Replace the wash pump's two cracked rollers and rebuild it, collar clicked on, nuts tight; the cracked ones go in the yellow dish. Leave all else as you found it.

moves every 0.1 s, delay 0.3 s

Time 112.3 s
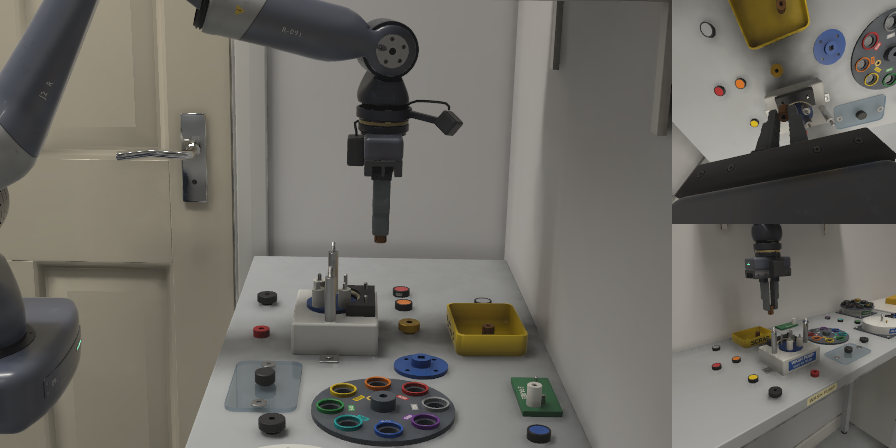C516 R514591561499600500497500400015e436505548

R543518500
R535524499
R525528499
R514525499
R505519499
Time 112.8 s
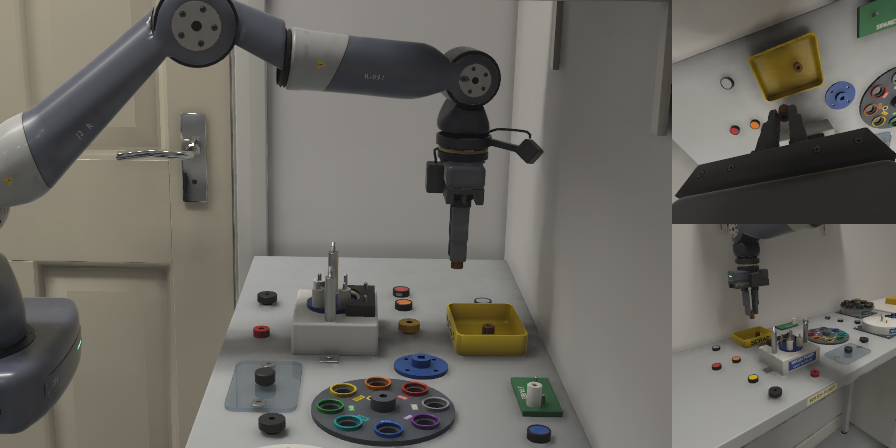C516 R541601561499600500497500400015e460532550

R500509499
hold
R499499500
hold
hold
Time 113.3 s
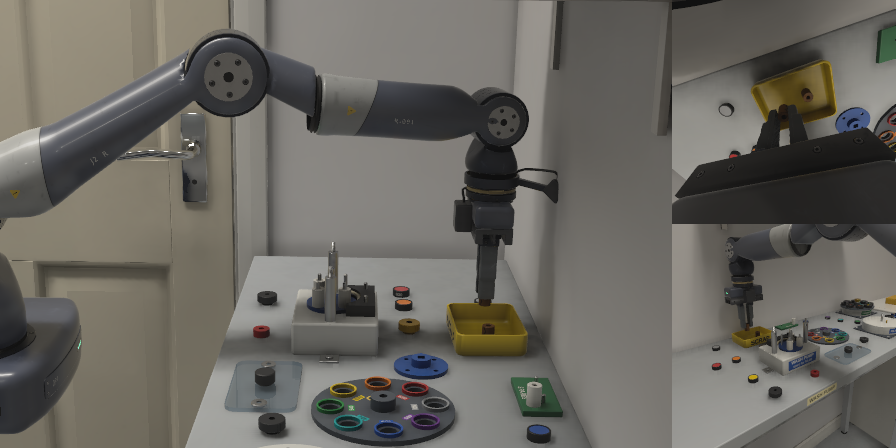C516 R546611561500600500497500400015e464538550

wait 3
R499507499
R499515499
R499519499
R499518499
R499513500
R499507500
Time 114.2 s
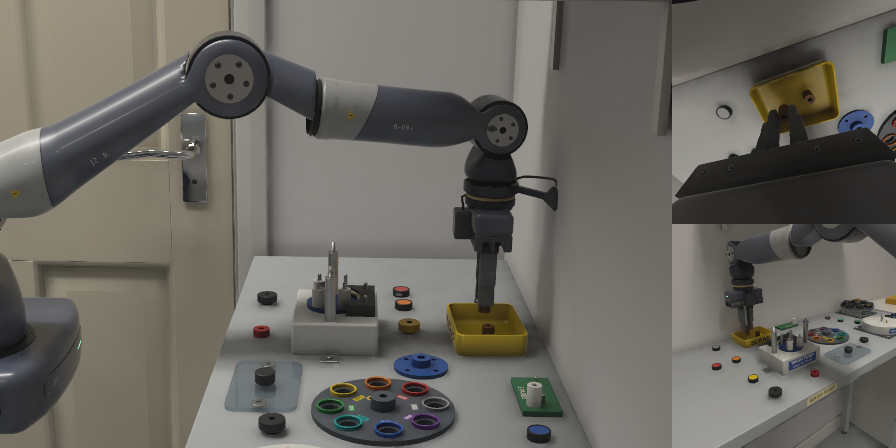C516 R546616561500600500497500400015e465540550

hold
R499501499
hold
hold
hold
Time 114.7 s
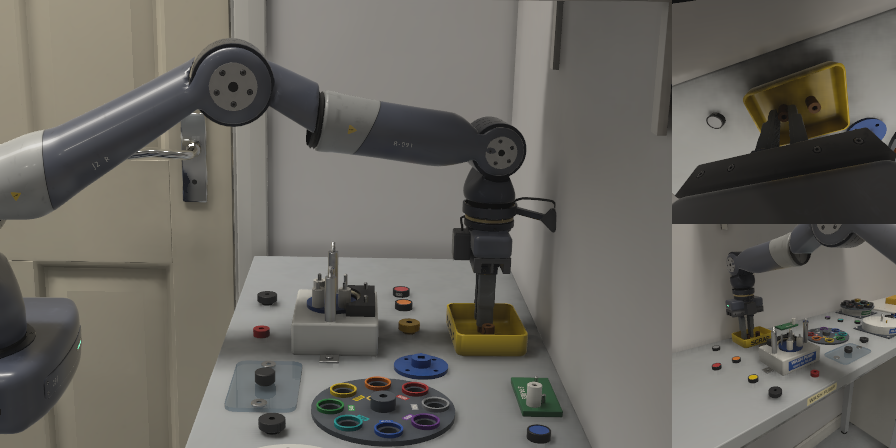C516 R546620561500600500497500400015e465541550

R499501499500500500510
R499501499500500500508
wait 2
R499492500
R499482499
R500472495500500498500
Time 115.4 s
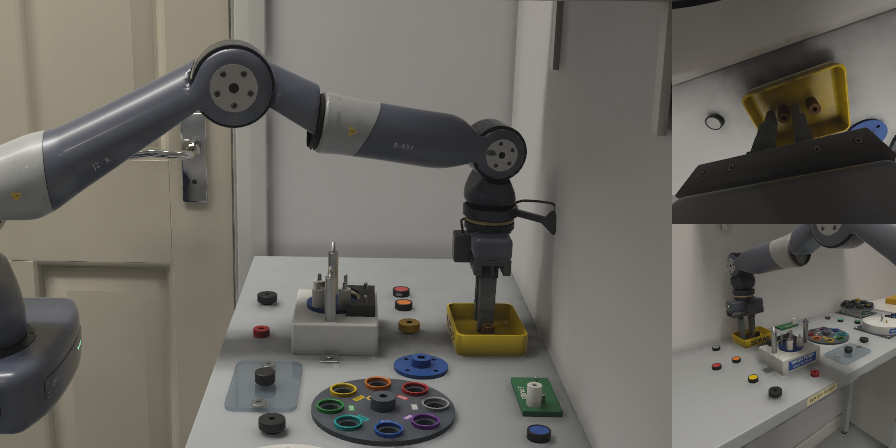C516 R546621561500600500497500400023e465542550

R501466487500500497500
R501467475500500497500
R503474462500500497500
R504483453500500496500
R504491448500500495500
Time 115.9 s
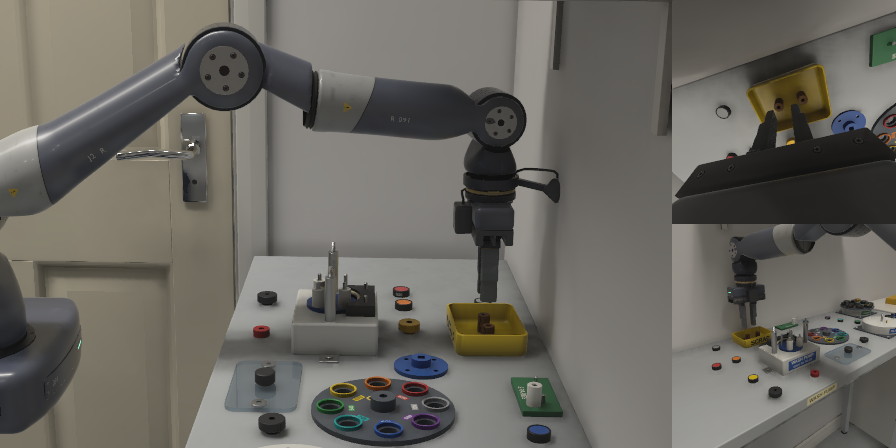C516 R547607556503600500497500400023e462535547

R504495446500500496500
R504499447500500497500
R505501447500500497500
R505503447
R504508450
